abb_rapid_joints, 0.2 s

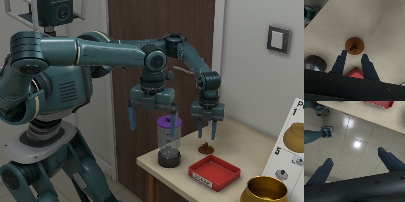R joints 136 23 -127 91 -48 78 132, 468 -126 242, 0 0 -100, 99 12 0, 106. L joints 94 38 -100 86 -86 82 -29, 521 196 66, 0 -1 -100, 97 23 0, 35. Torso joints 384. Base. Camera 903 -986 781, -41 81 -43, 89 45 -1
T_ROB_R: MoveAbsJ [135.7,23.4,-127.4,90.8,-48.1,78.2,132.0], vmax, fine, tool0;
T_ROB_R: g_MoveTo 106.3;
T_ROB_L: MoveAbsJ [93.9,38.1,-100.4,86.4,-86.1,81.7,-28.9], vmax, fine, tool0;
T_ROB_L: g_MoveTo 34.9;
Set_torso [384.4];
Set_base [0.0,0.0,0.0];

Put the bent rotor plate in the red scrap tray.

T_ROB_L: MoveAbsJ [92.0,38.3,-101.1,87.1,-87.6,79.7,-28.3], vmax, fine, tool0;
T_ROB_L: g_MoveTo 32.1;
